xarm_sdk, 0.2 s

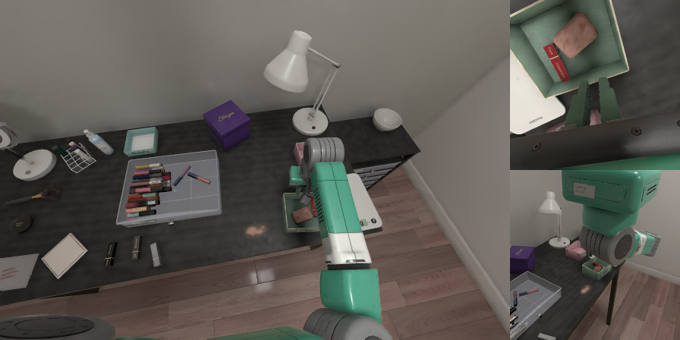R 403 284 865, 0 0 -100, -96 26 0, 12. Base. Camera 210 65 1456, 8 48 -87, 99 -16 0
arm.set_servo_cartesian([403.0, 284.2, 864.9, 179.9, 0.0, -105.3])
arm.set_gripper_position(95)
base.move(0.0, 0.0, 0.0)

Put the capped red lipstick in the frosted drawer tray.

arm.set_servo_cartesian([435.9, 274.8, 855.9, 179.9, 0.0, -102.3])
arm.set_gripper_position(215)
